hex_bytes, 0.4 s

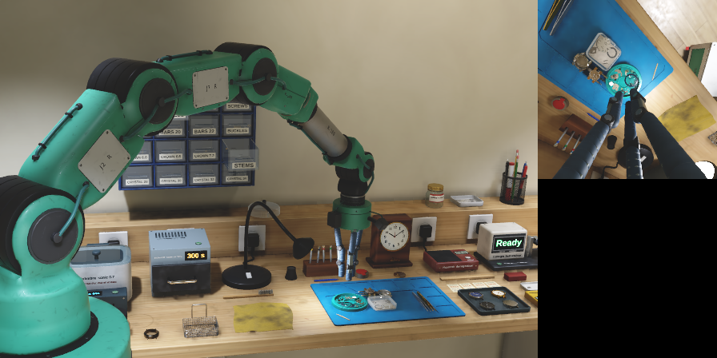R 228 754 1724, -1 100 -1, 13 -1 -99, 17. Camera 846, 1 28 96, 100 -2 0

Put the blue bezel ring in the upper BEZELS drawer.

7F17FD94A8008067A3DDF
